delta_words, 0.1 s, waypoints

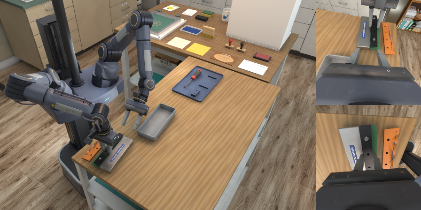R -226 952 771, 0 100 1, -89 0 46, 26. L -134 932 905, -37 57 -73, -89 0 45, 52. Camera 996, 0 66 75, 100 -1 0

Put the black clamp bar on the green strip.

R down 4 tipaway 0 close 26 L right 0
